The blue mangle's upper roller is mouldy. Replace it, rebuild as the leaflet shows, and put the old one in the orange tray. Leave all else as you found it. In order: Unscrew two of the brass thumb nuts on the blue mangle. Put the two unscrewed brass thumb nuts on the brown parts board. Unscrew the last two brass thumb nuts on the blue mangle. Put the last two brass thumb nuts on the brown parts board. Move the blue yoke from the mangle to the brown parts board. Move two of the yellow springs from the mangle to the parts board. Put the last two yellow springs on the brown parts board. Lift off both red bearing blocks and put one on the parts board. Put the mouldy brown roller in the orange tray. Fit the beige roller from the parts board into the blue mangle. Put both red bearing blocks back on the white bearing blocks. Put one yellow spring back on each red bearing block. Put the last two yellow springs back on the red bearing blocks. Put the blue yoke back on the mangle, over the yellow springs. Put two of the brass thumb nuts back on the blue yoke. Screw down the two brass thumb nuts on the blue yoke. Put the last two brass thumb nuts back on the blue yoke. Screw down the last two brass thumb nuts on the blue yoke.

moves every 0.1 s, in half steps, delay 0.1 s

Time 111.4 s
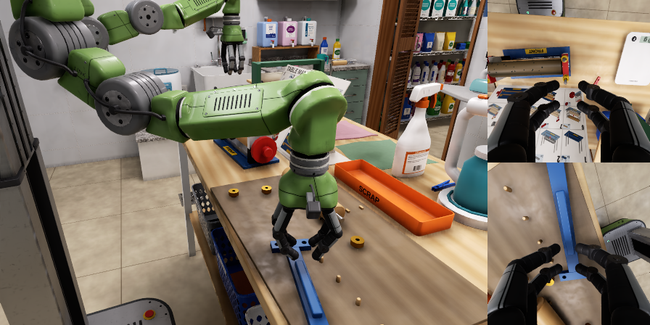C524 R527591370501600499400501508021t518480646i518518645m482518645r482481645e453533393 L492543557500600500466500594028t519522647i518478646m482478647r482522647e427499518

R496468603503534501500 L504510499499508498500
R496468603503534501500 L505512496500510500500
R496470603501534502500 L505512496500510500500
R499470604501534502500 L506512498500508500500
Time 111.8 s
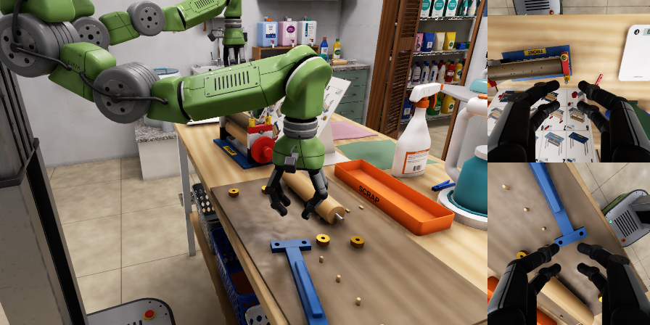C524 R527584392501600500406501533027t518478647i518521646m482522646r482479646e450529399 L493546556500600500472500596028t519522647i518478646m482478647r482522647e428500518

R499468604502534499500 L506512498500508500500
R497468605502534499500 L505514496500510500500
R496468603503534501500 L505512496501510497500
R496468603503534501500 L506512498499510498500
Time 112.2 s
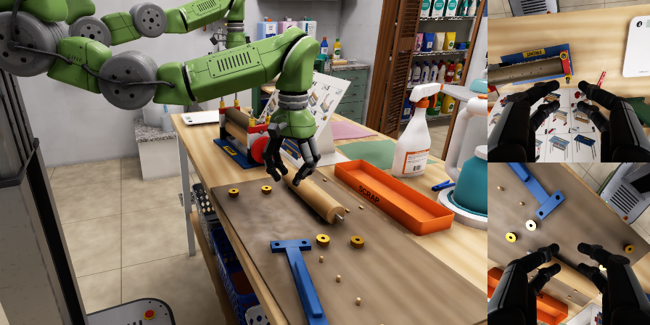C524 R526578415501600499417501556027t518478647i518522646m482522646r482479646e450525405 L495549556499600500479500598028t519522647i518478646m482478647r482522647e429501518

R496468603503532501500 L505512496500510500500
R498468603502532499500 L506510498500510500500
R498466603502534499500 L505510496500508500500
R497468601503534501500 L506510498500508500500
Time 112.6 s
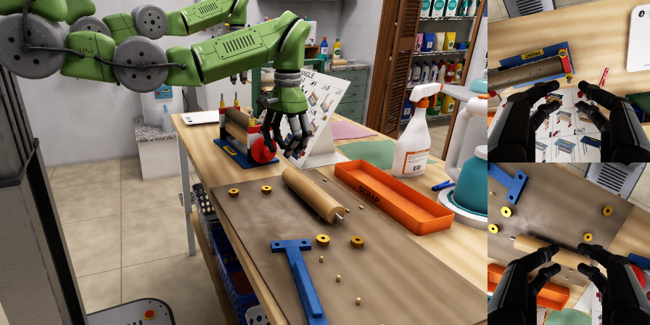C524 R526571437500600499433501574027t518478647i518522646m482522646r482478646e453518412 L497552556500600500486500599028t519522647i518478646m482478647r482522647e430502518

R497466601502534499500 L503510497502508499500
R496468603502534499500 L503508497502506499500
R495468601502534499500 L503506497499506498500
R495466601502534499500 L503506497499506498500
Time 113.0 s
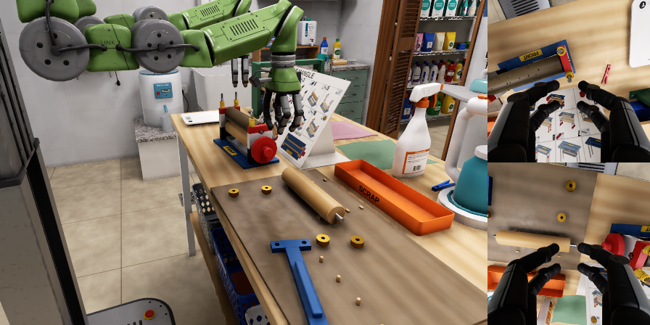C524 R526564459500600499454501589027t518478647i518522646m482522646r482478646e458511422 L498554555499600500491499600028t519522647i518478646m482478647r482522647e431503518

R497466601502532499500 L501506497500504500500
R497468601503532501500 L501506497500504500500
R498476596502532499500 L501504497500504500500
R498486590502532499500 L499502498
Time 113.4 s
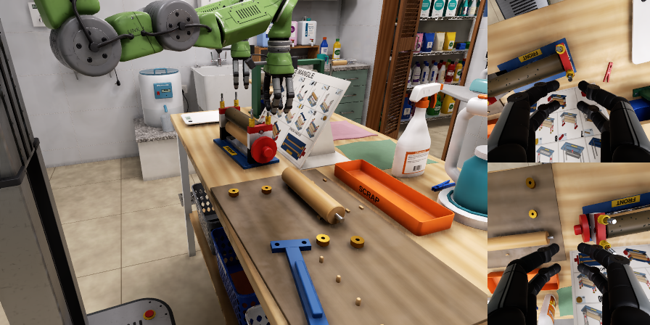C524 R525558482500600499478501597027t518478647i518522646m482522646r482478646e465502434 L499556555500600500495500600028t519522647i518478646m482478647r482522647e432504518

R495496570502524499500 L499500498500502500500
R497502546502516499500 L499500498
R498504520
R499500503
